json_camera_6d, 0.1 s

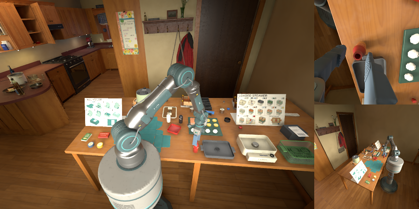R 318 274 1066, 7 83 55, 54 -49 68, 53. Base. Camera 1730, -7 -84 -55
{"arm": {"position": [0.318, 0.274, 1.066], "rotation": [-0.836, -0.249, 0.489, 0.544, -0.491, 0.680], "gripper": 0.053}, "base": [0.000, 0.000, 0.000]}

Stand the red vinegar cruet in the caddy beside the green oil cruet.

{"arm": {"position": [0.320, 0.294, 1.080], "rotation": [-0.836, -0.249, 0.489, 0.544, -0.491, 0.680], "gripper": 0.053}, "base": [0.000, 0.000, 0.000]}
